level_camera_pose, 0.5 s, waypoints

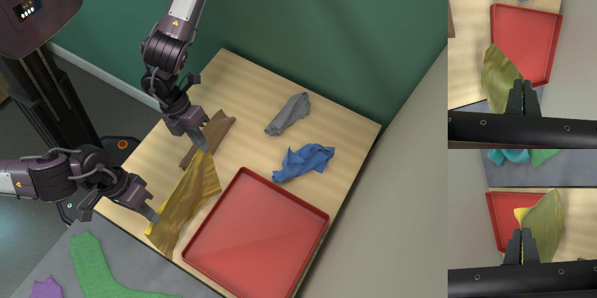R -146 886 307, 50 83 -25, -70 56 44, 2. L -34 868 486, 44 83 -34, 70 -56 -44, 2. Base. Camera 1957, 2 88 48, 100 -2 0
R464721327550583475430556544002 L491717371544583466570444456002 B500500500

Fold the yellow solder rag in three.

R464720326551582474431557544000 L492715371546582465569443456000
